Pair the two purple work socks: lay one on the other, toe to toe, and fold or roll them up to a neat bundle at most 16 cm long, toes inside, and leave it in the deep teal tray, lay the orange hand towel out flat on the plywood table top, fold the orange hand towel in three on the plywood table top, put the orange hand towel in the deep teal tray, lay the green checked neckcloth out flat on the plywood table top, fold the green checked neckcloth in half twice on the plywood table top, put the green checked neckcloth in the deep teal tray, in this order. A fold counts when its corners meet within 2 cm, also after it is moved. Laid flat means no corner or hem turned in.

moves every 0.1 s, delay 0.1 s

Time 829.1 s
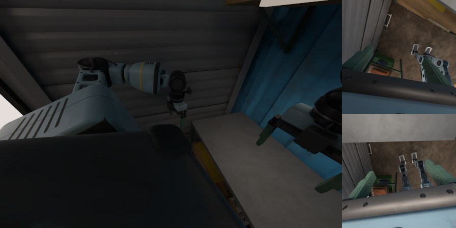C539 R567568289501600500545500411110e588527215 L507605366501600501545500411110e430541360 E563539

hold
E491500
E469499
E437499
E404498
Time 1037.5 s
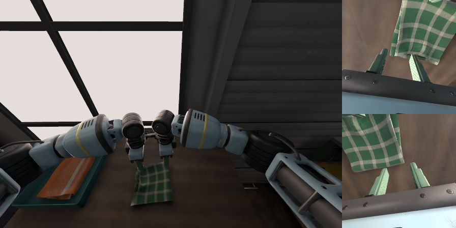C538 R494626326501600495487505599049e566572301 L467625322500600495513495401050e398575290 E500538

R500500501
hold
R498508499 L498508499
R496523496500501501500 L496523498500501499500
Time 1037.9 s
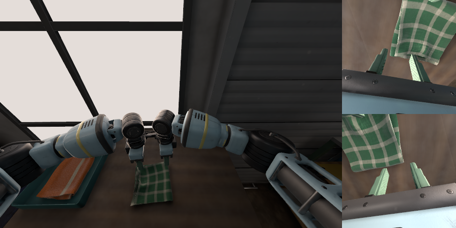C538 R494626326501600496487505599049e566572301 L467626322500600495513495401050e398575290 E500538

R495532494500502501500 L495532498500502499500e495510493
R495530495500503500500 L495530499500502499500
R497524497500502500500 L497524499501502499500
R499520499 L499520499
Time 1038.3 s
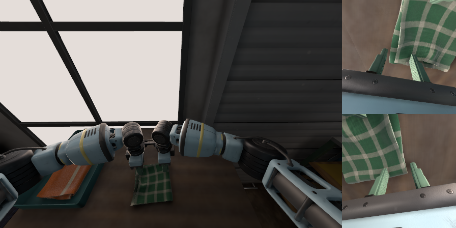C538 R492639324500600495490505599049e565578299 L465638322501600495511495401050e397579288 E500538

R500513498500500500489 L500513499500500500489
R501510495500500500500 L501509496
R501509494500500500480 L501509495500500500481
R501509495 L500509494
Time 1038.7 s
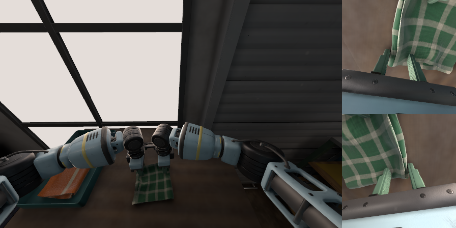C538 R491641323500600495490505599033e564580300 L465641321501600495510495401034e397581288 E500538

R502509495501500500490 L499508495501500500490
R502509494500500500490 L499508493501500501490
R502509494500500500490 L499508493501499501490
R503508492500500500491 L500508492500499500491
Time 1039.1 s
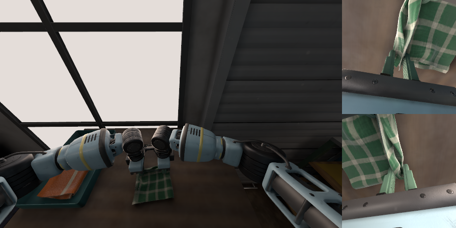C538 R491641321500600495490505599015e565581299 L466640318501600496510496401014e396581287 E500538

R503508494500500500493 L499508493499500500494
R502509496500500500494 L499508495499500500494
L498508496499500501495
L498508497
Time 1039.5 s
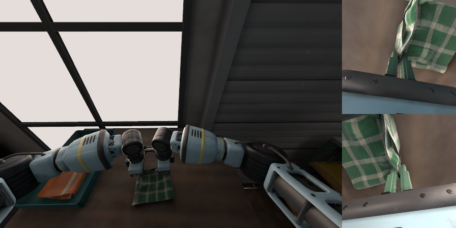C538 R491641319499600496490504599008e566581299 L466640317502600496510496401006e396581286 E500538

R503503499 L498503497
R503494499 L498494497
R502490500 L498490499
R502493500 L499492500
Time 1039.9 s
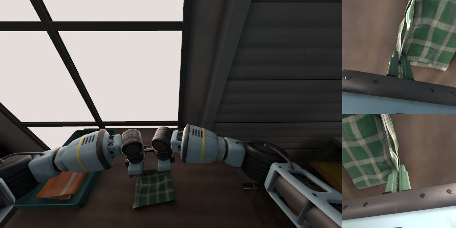C538 R492639318500600495490504599004e567581298 L466638315501600496510495401004e396581286 E500538

hold
L499500500500500500500
hold
hold
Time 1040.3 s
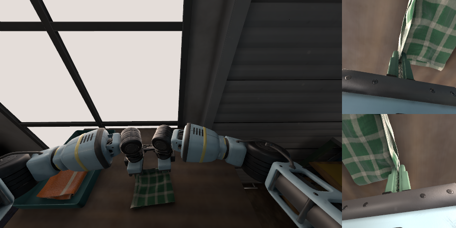C538 R492638318500600495490504599004e567580299 L466637316501600496510496401004e395580286 E500538

hold
R501485495499500499500 L500485495499500500500
R501469490498500499500e503484506 L501470490498500500500
R501462488498500499500 L501462488498500500500
R501464487498500499500 L501464487497500501500e498483505
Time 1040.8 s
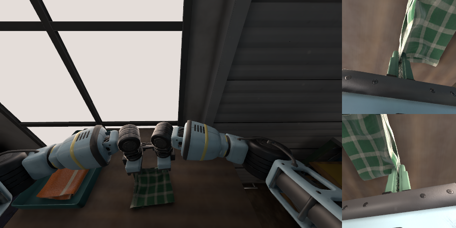C538 R492631316500600494490506599004e568577300 L466630314502600495510495401004e394578286 E500538

R500464487497500500500 L501464487
R499464487497501500500 L500465487497501500500
R496465484497501499500e496482505 L496465485497501500500e495481503
R492465480497502499500e493473506 L492465482497502500500e490472501
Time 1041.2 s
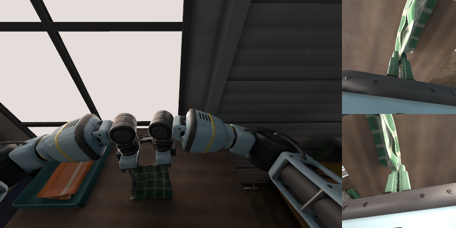C538 R492615311500600491491509599004e568570302 L466615308501600491510491401004e393571288 E500538

R487467475496503499500e489473505 L487467478496503500500e486474496
R483468471496504500500e485470504 L482469476496504500500e482474492
R479471469496505500500e481475503 L479471474495505500500e479473488
R479474471496505499500e479483501 L479474475495505500500
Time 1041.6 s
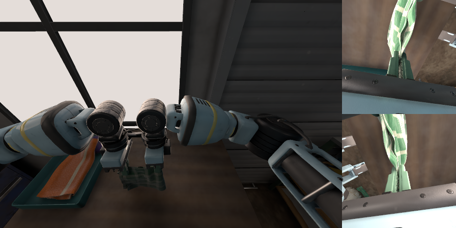C538 R487601300501599486495514599004e564558304 L461600299501599487506487401004e387559287 E500538

R487484482 L487484484
R496495494498501500500
hold
hold
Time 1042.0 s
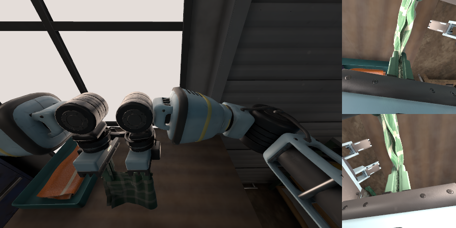C538 R482593292501598483499517598004e558553304 L456593292500599483501483401004e382554283 E500538

hold
hold
hold
hold
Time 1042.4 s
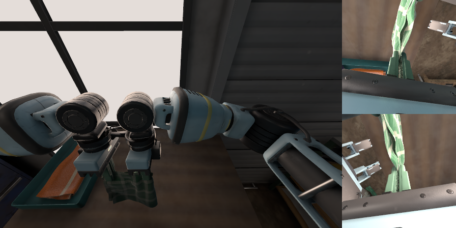C538 R482593292500598482500518598004e558554304 L456593292500599483501483401004e382554283 E500538

hold
B500503500
B500507500
B500511500
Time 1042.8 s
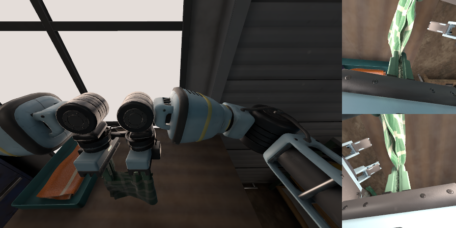C538 R481593292500598482499518598004e558554304 L455593292500599483501483401004e382554283 E500538

B500515500
B500518500
B499522500
B499525500
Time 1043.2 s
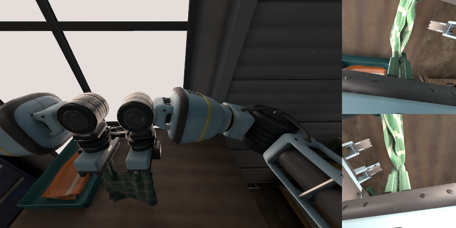C538 R481593292500598482500518598004e558554304 L456593292500599483501483401004e382554283 E500538

L498500499 B500528500
R499500500 B500530500
B500532500
B499534500
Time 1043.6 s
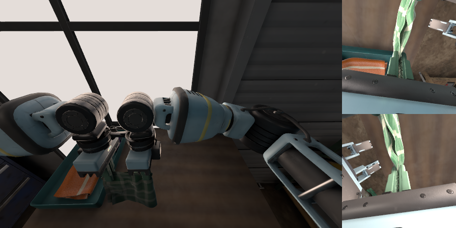C538 R481593292500598482499518598004e558554304 L455593292500599483501483401004e382554283 E500538

B499537500
L499500500500501500500 B499538500
B500538500
B500538500
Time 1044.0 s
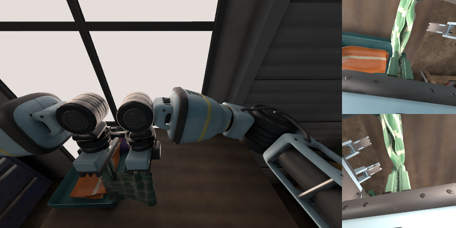C538 R481593292500598482499518598004e558554304 L455593292500599483501483401004e382554283 E500538

B500538500
B499538500
B499537500
B499536500
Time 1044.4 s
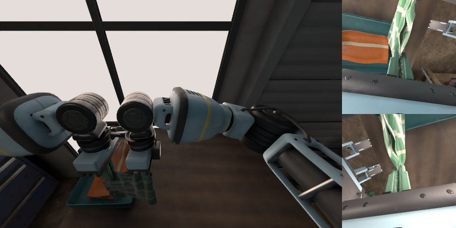C538 R481593292500598482500518598004e558554304 L455593292500599483500483401004e382554283 E500538

B500534500
B500532500
B500529500
B499526500
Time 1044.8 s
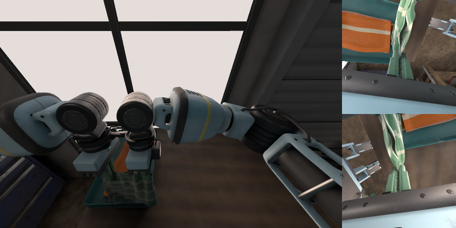C538 R481593292500598482500518598004e558554304 L455593292500599483500483401004e382554283 E500538

B499524500
B500521500
B500517500
B500513500
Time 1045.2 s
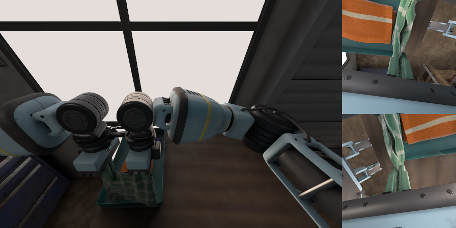C538 R481593292500598482500518598004e558554304 L456593292500599483500483401004e382554283 E500538

B500509500
B500506500
hold
hold
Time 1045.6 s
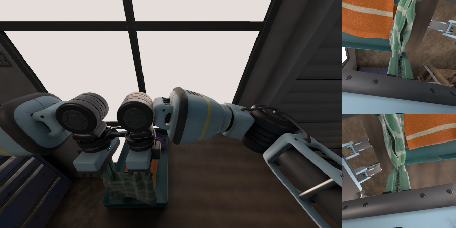C538 R481593292500598482500518598004e558554304 L455593292500599483500483401004e382554283 E500538

hold
hold
hold
hold
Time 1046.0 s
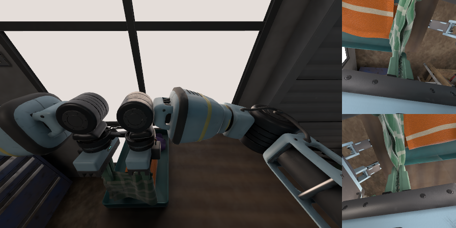C538 R481593292500598482499518598004e558554304 L455593292500599483500483401004e382554283 E500538

hold
hold
hold
hold
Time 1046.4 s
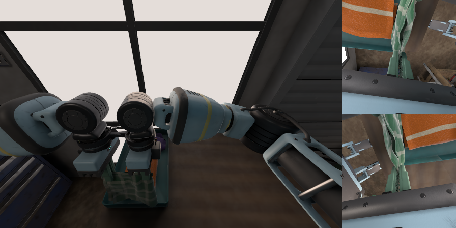C538 R481593292500598482500518598004e558554304 L455593292500599483500483401004e382554283 E500538

hold
R500512506494500500500 L500512506493500500500
R499523512488500500500 L500523512487500500500
R499527517488500500500 L499526517487500500500
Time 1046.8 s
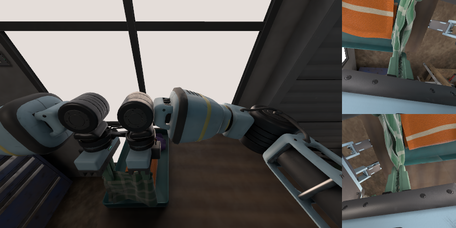C538 R481595293500598479499521598004e558555304 L455594293500598479500479402004e382555284 E500538

R500522520492500500500 L499522520492500500500
R500519521496500500500 L500520521
R500517522 L500517522
R500516524500500501500 L500515524500500500500
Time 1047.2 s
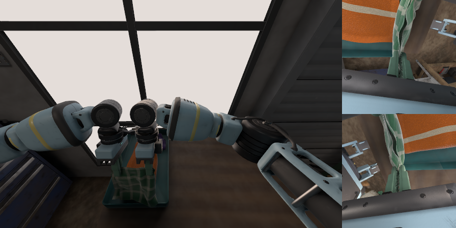C538 R481605301501594466500534594004e556563303 L455605301500594466500466406004e386561286 E500538

R500516526 L500515526
R500516527 L500516526
R500516525 L499517525
R500517522 L499517522e510503506
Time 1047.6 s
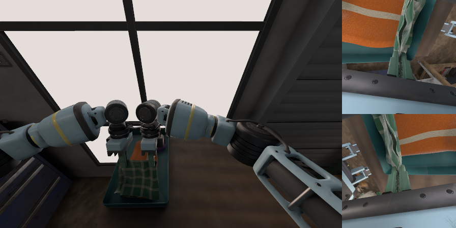C538 R481612312500594465499535594004e553565302 L455611312500594465500465406004e391564288 E500538

R500518519 L500518519e509503505
R500518516 L500517516
R500518514 L500518513
R500518513 L500518512
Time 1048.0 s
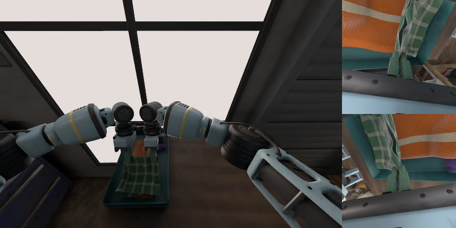C538 R481620320500594465499535594004e549567301 L455619320500594465500465406004e395566291 E500538

R500518512 L500519512
R500519512 L500518512
R500517512501500500512 L500517511500500500511
R500511507 L500511507
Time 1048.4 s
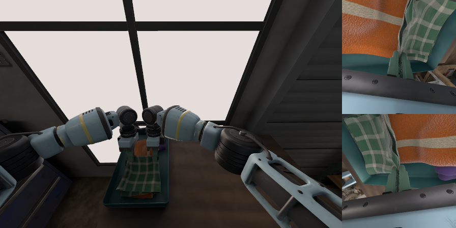C538 R481628326500594465499535594004e544570300 L455627326500594465500465406004e399570292 E500538

hold
hold
R500498501501500500512 L500498501502500500513
R500493505505500500500e507491504 L500493506506500500500
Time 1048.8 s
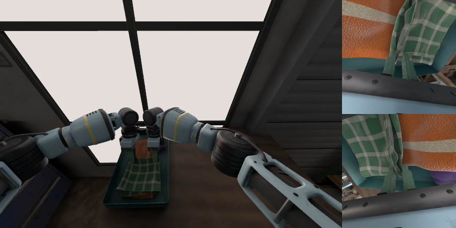C538 R481630328500594466499534594016e542570299 L455630328500594465500465406015e400571293 E500538

R500486509511500500504 L499486509512500500504
R503481509518500500500 L498481508518500500500
R507478506522501500503 L497478506522500500503
R519474499518501500500 L491475500518500500500e475484487
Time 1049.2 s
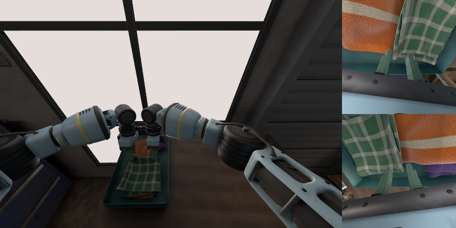C538 R481625331500598482499518598032e548566301 L455625330500598482500482402032e396568291 E500538

R532472491510500500503 L484473492510500500500e474483485
R542471485504500500500 L478471487504500500500
R547470482 L476470484501500500505
R549469482 L475469482
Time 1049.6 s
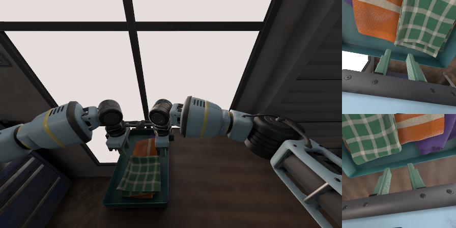C538 R494614328500600500500500600038e568559304 L448613328500600500500500400035e385561284 E500538

R549470482e549484491 L475470482
R534478487 L483479488
R515490494499500499503 L493492495
hold
